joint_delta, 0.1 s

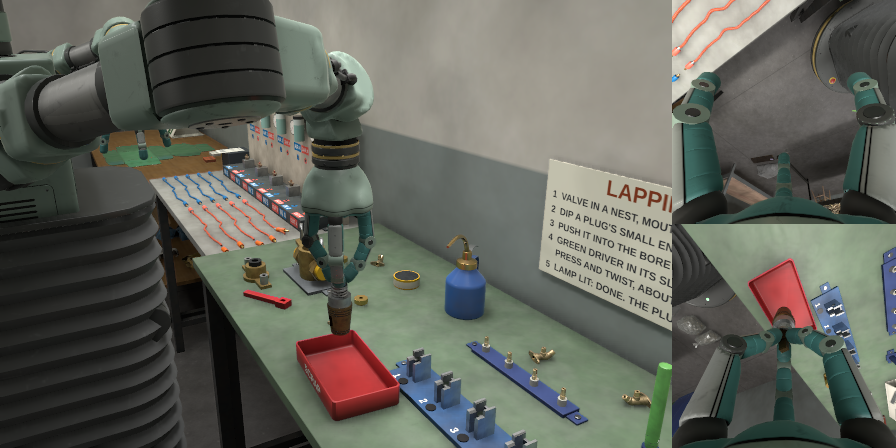R joints 123 63 -125 121 -108 93 -96, 401 -332 160, 0 0 -100, 51 -86 0, 6, tips 0 -11 146, 9 6 146, -9 5 146. L joints 85 94 -62 138 -121 133 -92, 247 408 222, 0 0 -100, 0 -100 0, 142, tips 0 82 147, 71 -41 147, -71 -41 147. Torso joints 251. Base. Camera 104 -958 468, 40 86 -32, 90 -43 -3

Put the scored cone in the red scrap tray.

R449531511502458491491511t500522486i474485479m527484478 L500500500499499500500500 B500500500
